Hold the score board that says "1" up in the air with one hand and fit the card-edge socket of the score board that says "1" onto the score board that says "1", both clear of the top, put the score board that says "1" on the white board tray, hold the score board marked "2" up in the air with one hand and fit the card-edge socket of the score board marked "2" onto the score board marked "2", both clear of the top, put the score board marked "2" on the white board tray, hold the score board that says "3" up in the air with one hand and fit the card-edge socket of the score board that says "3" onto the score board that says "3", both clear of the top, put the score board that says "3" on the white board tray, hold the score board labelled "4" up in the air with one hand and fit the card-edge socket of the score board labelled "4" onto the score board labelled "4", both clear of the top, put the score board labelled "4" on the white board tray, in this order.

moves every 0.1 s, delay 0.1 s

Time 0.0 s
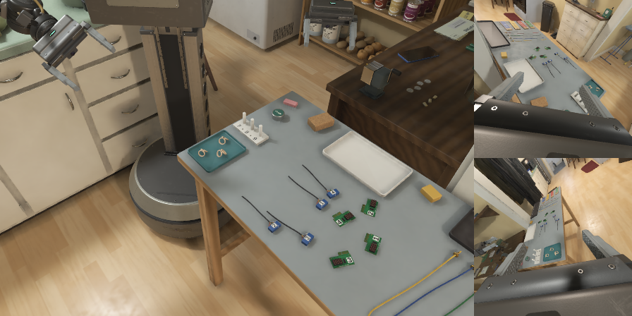C547 R414622432578537449437539433110e304622470 L556634475489545411401497510110e566545559

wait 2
L499502498501501500500
L499506494502502499500
L498510489503503499500
L498514484503504498500
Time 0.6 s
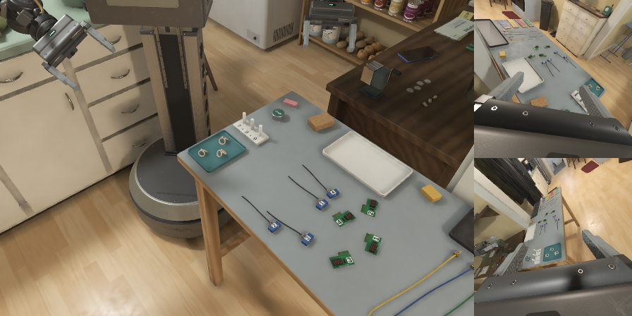C547 R414622432578537449437539433110e304622470 L556636474488546412401497512110e567545558

L496518479504506498500
L494521475505506497500
L493523470505507496500
L490525466504507496500
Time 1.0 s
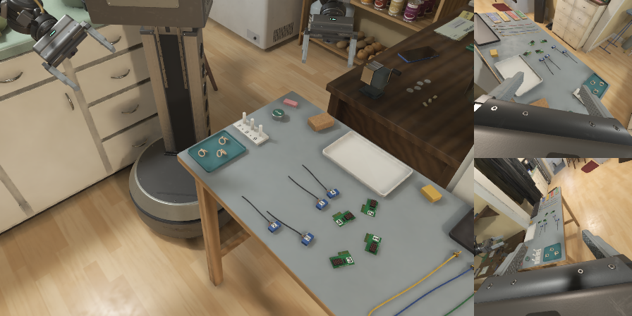C547 R415622432578537449437539433110e304622470 L554643465483552416402499520110e573549549

L489526462504507496500
L486526458503506496500
L485526454502505495500
L482525451500504495500e516540462
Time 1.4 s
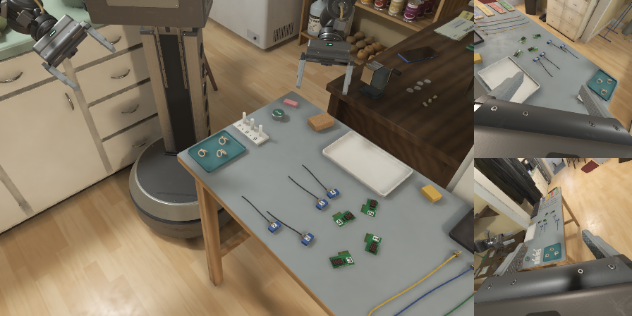C547 R415622432578537449437539433110e304622470 L549654449478557421404504529110e580559535

L481522449499502496500e513543462
L480519448498500497500e510547465
L482515447497497498500e507551469
L484512448496495498500e504554472
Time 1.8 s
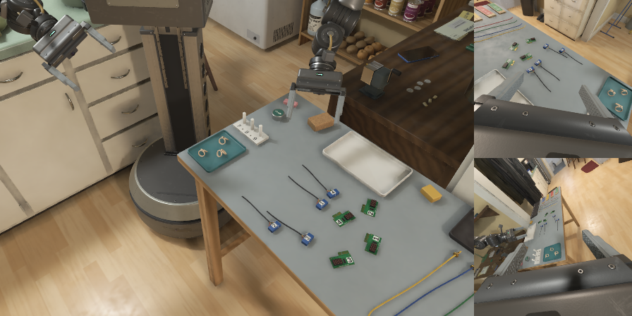C547 R415622432578537449437539433110e304622470 L541662428479556420405509531110e586577520

L488508451495492499500e501555476
L493506454495489500500e497555481
L500504460496487502500e494555485
L507503466497485502500e492554491
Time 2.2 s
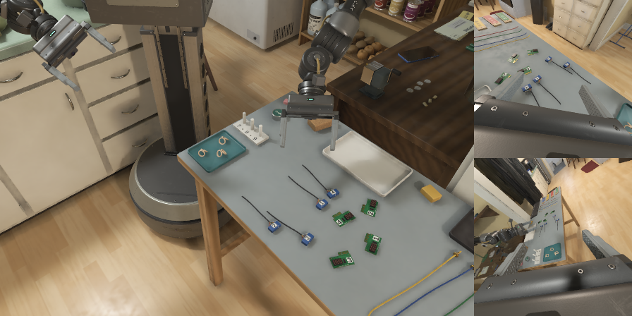C547 R415622432578537449437539433110e304622470 L537666409489551415403511519110e586599510

L514503472497483503500e490553496
L520503478498482503500e488551499
L525506486499482504500e487547504
L529508492500481504500e486543505
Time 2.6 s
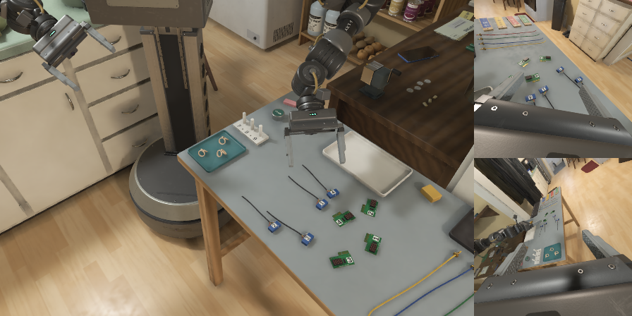C547 R415622432578537449437539432110e304622470 L543667398507549413400507496110e582620508

L531511498501482504500e486538507
L531512503502483504500e486534508
L529512507503484503500e487530508
L525512508503486503500e489525508
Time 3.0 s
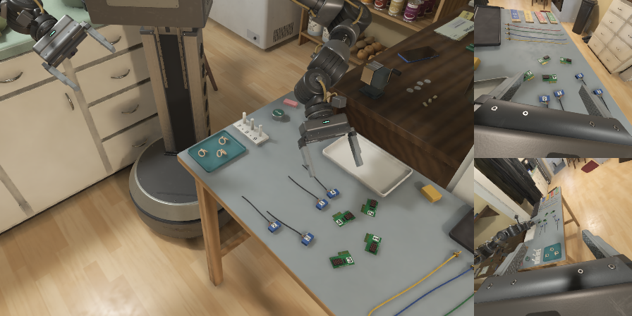C547 R415622432578537449437539432110e304622470 L555672398525551418404502472110e577635511

L522511509502489502500e490520507
L517509508502492502500e492515507
L512506506502494501500e494510504
L506502503e497505501
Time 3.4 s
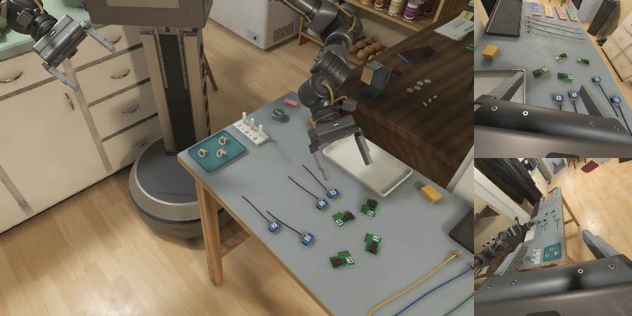C547 R415622432578537449437539432110e304622470 L564676401534555424409500459110e573644514

L502501501
hold
hold
hold
L502501491500496500460
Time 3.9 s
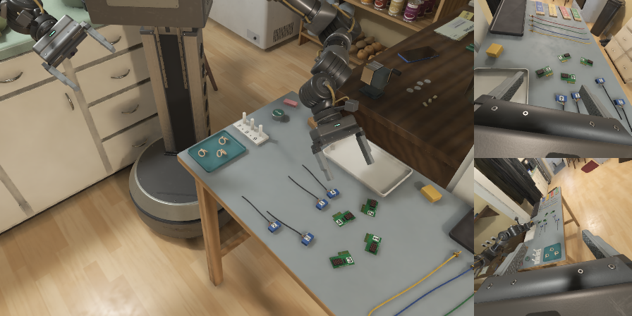C547 R415622432578537449437539433110e304622470 L565677401536555425410500457110e572645514

L505502481500492500460
L507503469500488500460
L509502462500485500460
L510501455500482500500
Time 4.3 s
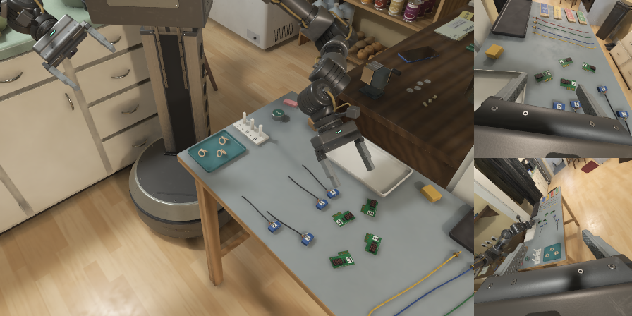C547 R415622432578537449437539433110e304622470 L567678393544556430415500447082e566650502

L511501452500480500500
L511502449499479500500
L511503450499479500500
L510507457500481499500
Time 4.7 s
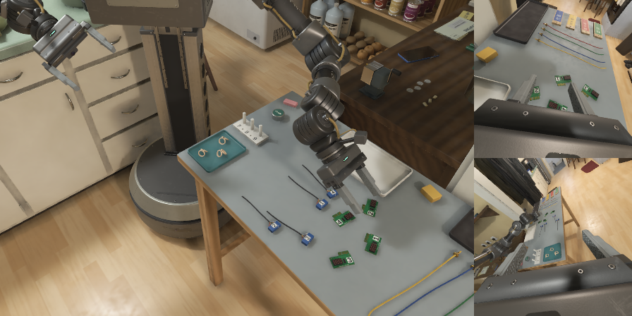C547 R415622432578537449437539433110e304622470 L571678376559556442430500428063e558649483

L508512467500484499500
L505515481499488499500
L503515492499492500500
L501511498
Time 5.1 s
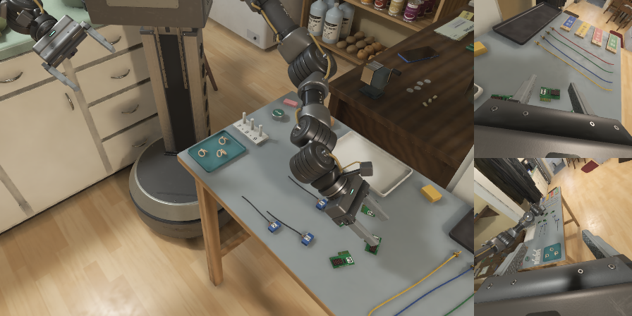C547 R414622432578537449437539433110e304622470 L574683361571555457448500414063e543643462

hold
L500501500
hold
hold
L500506501
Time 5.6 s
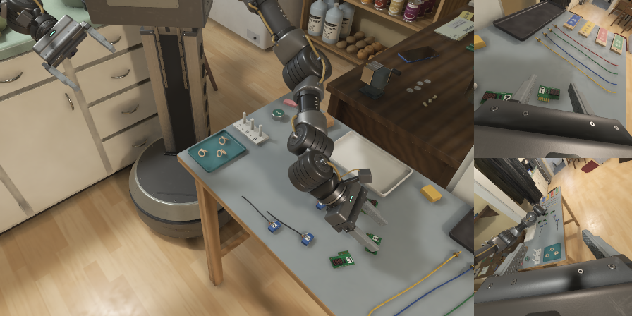C547 R414622432578537449437539433110e304622470 L574685361573555459451500413063e540643460

L500511501
L499516501
L499515500
L499513500
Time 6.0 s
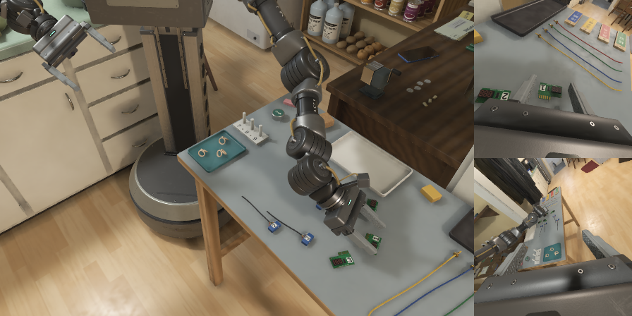C547 R415622432578537449437539433110e304622470 L574690361573555459451500413063e539644460

L500509500
L500506500
L500504500501500500500
hold
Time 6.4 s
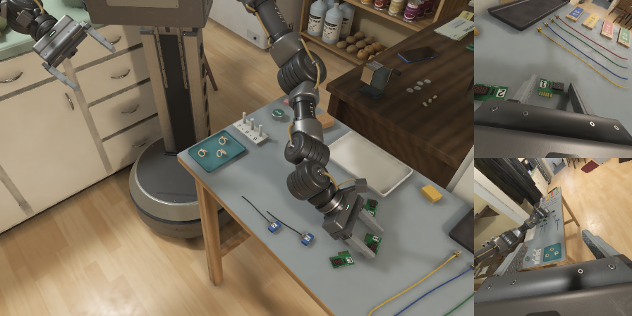C547 R414622432578537449437539432110e304622470 L574693361573555459451499413064e537645459

hold
hold
R503501500502499500460 L500502501500500500460
R506502499503498499460 L500501500500500500460
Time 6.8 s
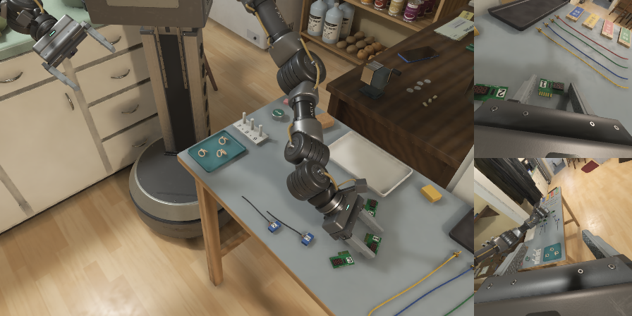C547 R415622432578537449438539432110e304622470 L574694361573555459451500413063e537645459

R509504499505498499460 L500501500501500500460
R512505499507497499460 L500500500501501500460
R514505499508496499460 L500492501500502500490
R516506499508495499460 L499483501499503500490
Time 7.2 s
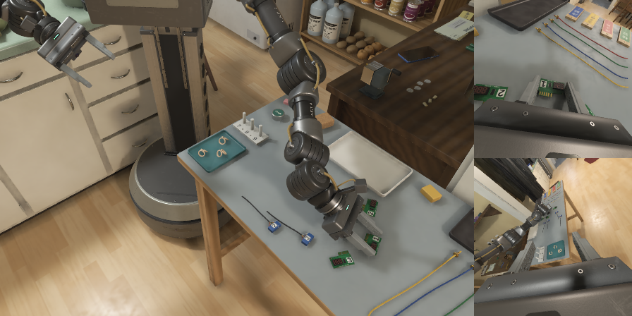C547 R418623432580539455441545434066e307622468 L574693361573555459450500413049e537645459

R516506499509495499473 L496474502499508500490e521501517
R515506499509496498500 L492471505498513500500
R515506499509496498500 L487469510497517500500
R516506500509496498500 L482468513497519501500
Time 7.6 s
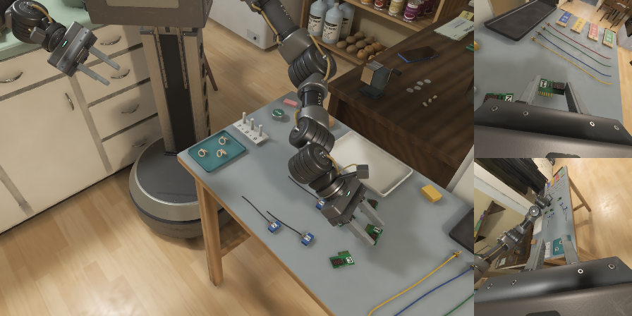C547 R425626431584542465446555436032e311623465 L572684362567554449440499420049e545645465

R516506499509495499500 L479468516497520501500
R515506499509495499500 L477470517497520500500
R515506499509496499500 L475472519497520500500
R515506499509496498500 L474473520497520500500
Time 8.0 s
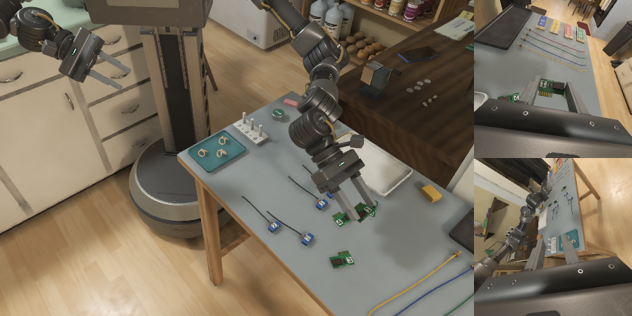C547 R432629430587545478452565441032e318624461 L562670370548552429419495442049e559647483

R515505499508496498500 L473475521497520500500e512506529
R515505499508495498500 L472477522498520500500
R516506499509495499500 L470479523498520501500
R515506499509496499500 L470480523498520501500
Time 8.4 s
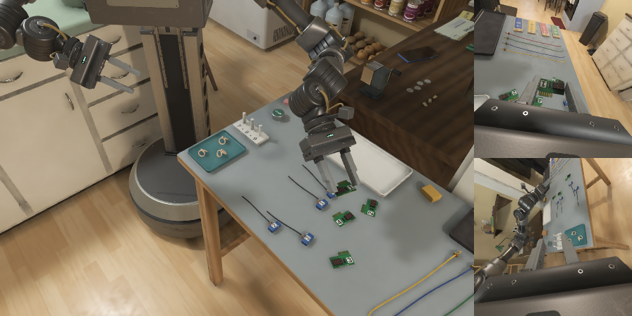C547 R437631430589544487457572445032e323626459 L552661378530549418407494463049e563649491

R515506499509496499500 L469482524497520501500
R515505499509496498500 L469484525497520501500
R515505499509495498500 L467484526498521501500
R515505499509495498500 L466485526498521501500
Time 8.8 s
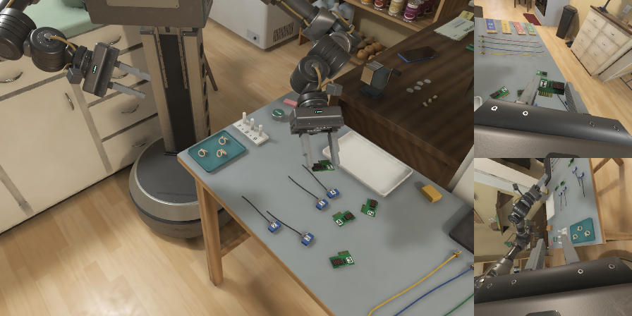C547 R444633430590543498461579453032e329626456 L540654388506546411401493490049e569645500

R515505499509496499500 L466486526498521500500
R515505499509496499500 L466488526497520501500
R515505499508496499500 L465488527497520501500
R515505499508496498500 L465490527497520501500
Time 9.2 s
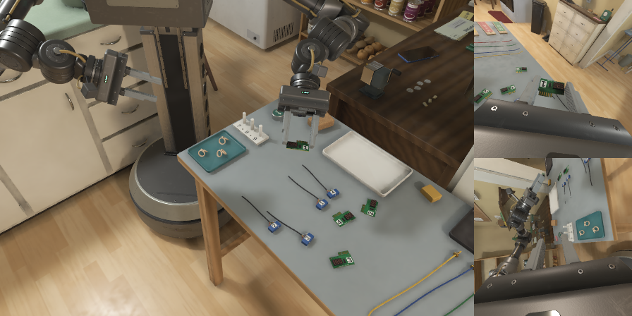C547 R450636429591541511466586462032e338627453 L525648400478542412402492521049e576637510

R515504499509495498500 L464491528497521500500
R515505499509495498500 L464492528497521501500
R515505499509496499500 L463493527498521501500
R515505499509496499500 L463494527498520501500
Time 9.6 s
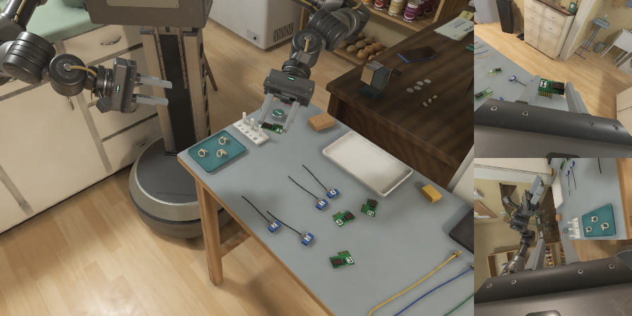C547 R457638429591536522471591471032e346627451 L511645411454539420412494547049e578635515

R514504498509496499500 L463495526497520500500
R515504498509496498500 L462497526497520500500
R515505499509496498500 L461498525497520501500
R514505499508495499500 L461498524498520501500
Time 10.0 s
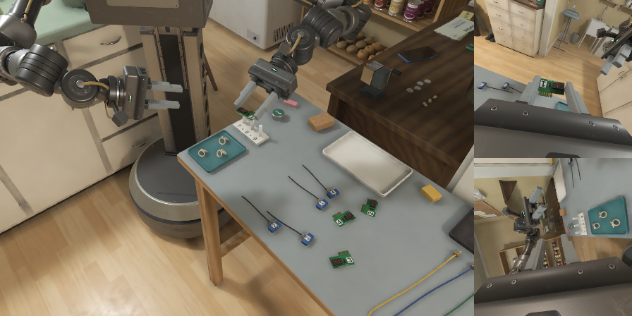C547 R462639428590531530474594480032e352626450 L498643420436536432426496567049e578635516

R512504499507496499500 L460499522498520500500
R511502499506497499500 L460499519497520500500
R508503499505498499500 L463499513497518501500
R506501499504498499500 L468498507498516501500
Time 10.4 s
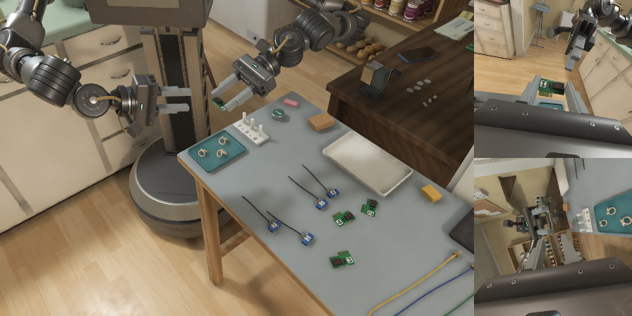C547 R467641427589526538477597488032e362623448 L480643429419533452449499586049e575637508

L475497501499511500500
R501500500 L482496498499507500500
R500500500 L490497498
L496499499500501500500
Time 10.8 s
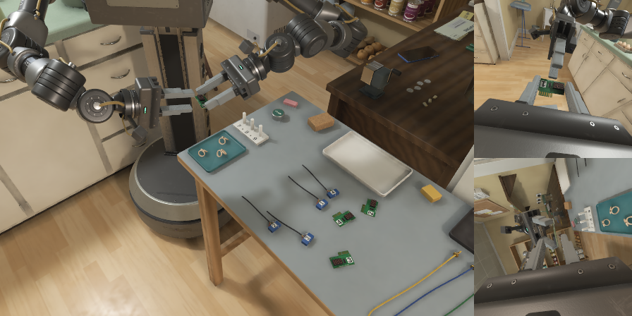C547 R468641427588525540477597490032e364622448 L473642429414532461459500591049e572640501

hold
hold
hold
L497498499
L494496498499500500500
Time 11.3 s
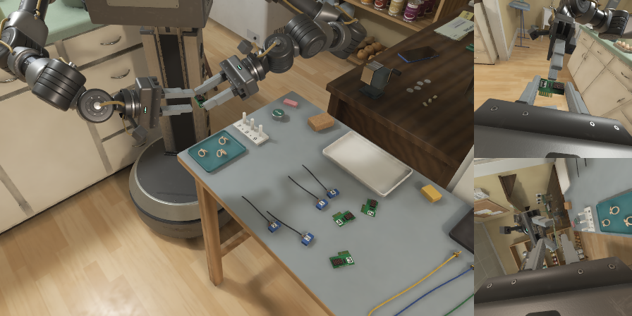C547 R468641427588525540477597490032e364622448 L472642429414532461459500591049e572640499

L491495496
L489495495499499500500
L489496495
L490497496
